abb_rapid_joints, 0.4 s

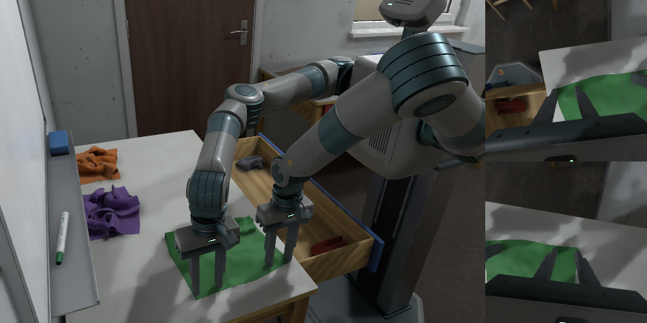R joints 90 -12 -102 47 -82 81 -31, 689 151 801, 0 0 -100, 100 0 0, 44. L joints 123 17 -146 122 101 -38 174, 494 141 801, 0 -1 -100, 100 -1 0, 44. Torso joints 603. Base. Camera 911 714 1469, -40 -77 -49, -90 44 5
T_ROB_R: MoveAbsJ [89.7,-12.3,-101.8,46.7,-82.4,81.2,-31.4], vmax, fine, tool0;
T_ROB_R: g_MoveTo 44.0;
T_ROB_L: MoveAbsJ [123.2,17.1,-145.7,122.3,100.5,-37.8,173.6], vmax, fine, tool0;
T_ROB_L: g_MoveTo 44.3;
Set_torso [603.3];
Set_base [0.0,0.0,0.0];

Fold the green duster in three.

T_ROB_R: MoveAbsJ [88.7,-12.8,-102.2,45.3,-82.8,80.5,-32.1], vmax, fine, tool0;
T_ROB_L: MoveAbsJ [122.2,15.9,-146.8,121.2,101.1,-36.3,172.9], vmax, fine, tool0;
